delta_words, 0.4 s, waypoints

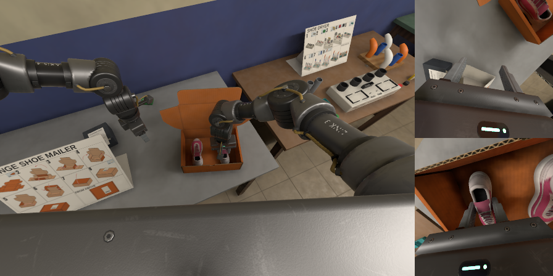R 82 792 365, 12 99 0, -99 12 -7, 36. L -266 615 372, -2 100 7, 56 7 -82, 75. Base. Camera 842, 0 87 49, 100 0 0

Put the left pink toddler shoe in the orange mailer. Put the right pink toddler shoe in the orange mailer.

R right 1 down 20 tipaway 0 close 9 L left 43 down 10 away 65 tipnear 2 cw 17 B500500500
